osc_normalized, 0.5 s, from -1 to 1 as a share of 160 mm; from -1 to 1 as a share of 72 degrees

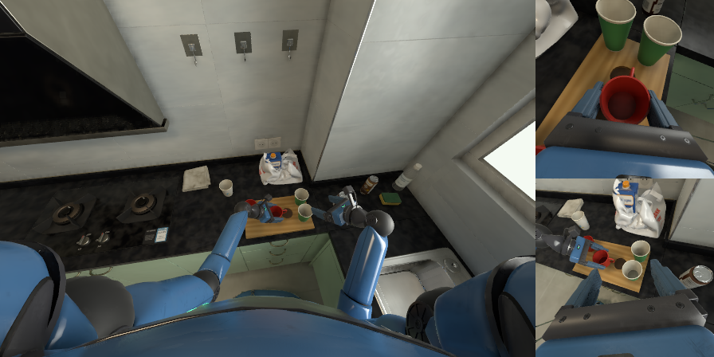R 461 -211 279, 61 45 -65, 59 -80 0, 87. L 523 -34 73, 29 -68 -67, -92 -40 0, 73. Base. Head 2 53. Camera 105 2 915, 61 2 -80, 3 -100 0

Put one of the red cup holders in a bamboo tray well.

[0.000, 0.000, 0.000, 0.000, 0.000, 0.000, -0.85, 0.194, -0.382, -0.061, 0.001, 0.003, 0.045, -0.50, 0.000, 0.000, 0.000, 0.000, 0.000]
